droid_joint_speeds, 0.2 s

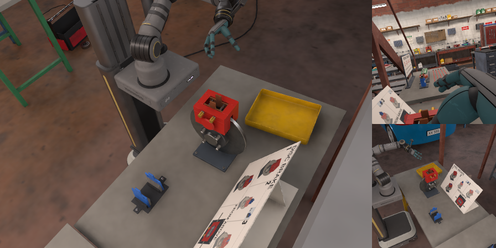R joints -109 61 -108 112 -13 61 138, 436 31 398, 76 -43 -48, -37 -90 22, 81, tips 13 -10 103, 18 89 104, 3 90 105. Torso joints 539. Base. Camera 894 -592 993, -48 42 -77, 76 64 -12

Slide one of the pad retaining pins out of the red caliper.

[0.03, -0.46, -0.06, -0.14, 0.16, 0.05, -0.69, 0.00, 0.000, 0.000, 0.000, 0.000, 0.000, 0.000, 0.000, 0.000, 0.000, 0.002, 0.000, 0.000, 0.00]
